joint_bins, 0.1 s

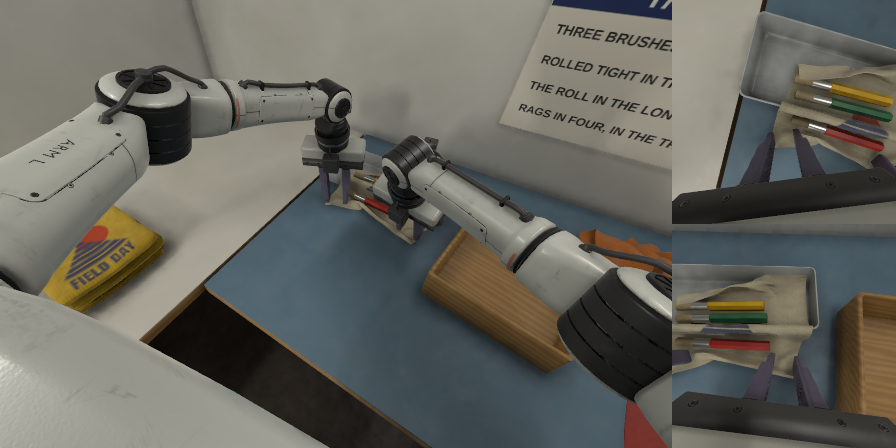R joints 71 -14 -80 42 46 -77 75, 610 72 18, 37 -7 -92, -27 -96 -3, 33. L joints 85 26 -105 49 96 -68 39, 638 265 15, 11 0 -99, 27 -96 3, 34. Torso joints 376. Base. Head 25 48. Camera 141 33 523, 61 28 -74, 42 -91 0

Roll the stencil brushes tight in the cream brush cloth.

127 129 129 129 129 130 127 60 127 129 130 128 130 129 126 59 128 128 128 128 128 128
